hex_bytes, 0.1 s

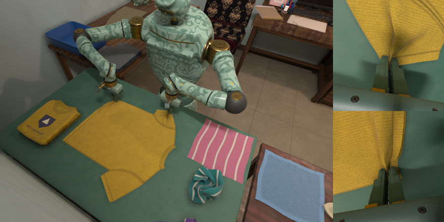R -271 767 721, 0 100 0, -87 0 49, 4. L 47 767 642, -1 100 0, -87 -1 49, 4. Base. Camera 1541, 3 77 64, 100 -3 0

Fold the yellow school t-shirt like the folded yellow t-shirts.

80F7FE7CD80A7FA7F3FFF8227FE7A18157F7800FFF800800800
